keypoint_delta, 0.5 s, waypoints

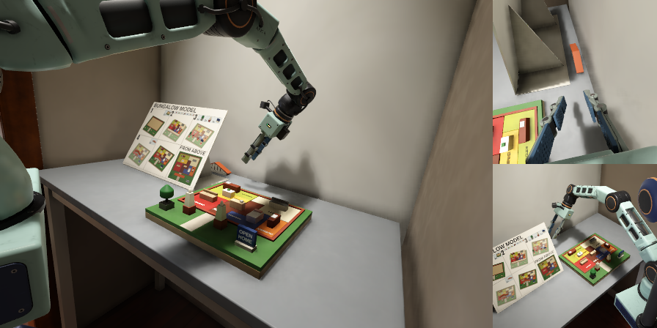R 34 170 802, -44 82 37, 54 -9 84, 42. Base. Camera 283, 2 24 97, 100 -10 0

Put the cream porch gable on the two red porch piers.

R382526617506503508506497507 B500500500
